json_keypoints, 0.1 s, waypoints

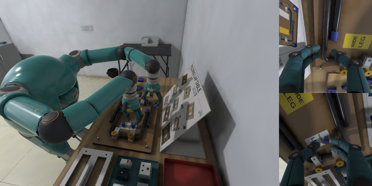R 543 -85 67, 0 0 -100, 92 -38 0, 27, tips 0 -23 145, 12 22 147, -12 22 146. L 623 75 58, -1 0 -100, -100 1 1, 28, tips 0 23 146, 12 -22 146, -12 -22 146. Base. Camera 694 -573 563, -18 82 -55, 98 19 -4
{"right": {"points": [542.5, -85.5, 187.2, 520.9, -76.0, 67.2, 564.8, -94.1, 67.2], "thumb": [0.0, -22.9, 145.4], "index": [11.5, 21.7, 146.8], "middle": [-11.5, 21.5, 146.1]}, "left": {"points": [624.1, 74.6, 177.7, 599.2, 75.3, 57.9, 647.0, 74.8, 57.5], "thumb": [0.0, 23.0, 145.5], "index": [11.5, -22.2, 146.3], "middle": [-11.5, -21.7, 146.1]}, "base": [0.0, 0.0, 0.000]}

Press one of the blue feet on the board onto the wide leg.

{"right": {"points": [542.5, -85.5, 167.2, 520.9, -76.1, 47.2, 564.7, -93.9, 47.2], "thumb": [0.0, -23.6, 145.3], "index": [11.5, 21.6, 146.9], "middle": [-11.5, 21.6, 146.1]}, "left": {"points": [624.0, 74.1, 157.7, 599.3, 75.0, 37.9, 646.9, 75.1, 37.6], "thumb": [0.0, 22.5, 145.5], "index": [11.5, -22.3, 146.2]}, "base": [-0.2, -0.1, 0.000]}
